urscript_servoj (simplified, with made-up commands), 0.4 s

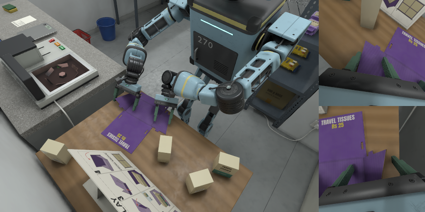R joints 61 34 -53 102 -145 77 34, 563 -165 901, 52 13 -84, 30 -95 4, 109. L joints 94 4 -110 96 -143 103 134, 492 43 898, 64 40 -65, 57 -82 6, 61. Torso joints 478. Base. Camera 864 370 1644, -45 -42 -79, -72 70 3
right: servoj([1.0632, 0.5876, -0.9296, 1.7852, -2.5331, 1.3500, 0.5981])
right: rq_move(2)
left: servoj([1.6488, 0.0761, -1.9123, 1.6682, -2.4944, 1.8029, 2.3411])
left: rq_move(114)
set_torso([0.478])
set_base([0.000, 0.000, 0.0000])

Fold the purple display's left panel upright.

right: servoj([1.0623, 0.5787, -0.9465, 1.7697, -2.5485, 1.3547, 0.5937])
right: rq_move(0)
left: servoj([1.7481, 0.0586, -1.9561, 1.7042, -2.4186, 1.7532, 2.3637])
left: rq_move(117)
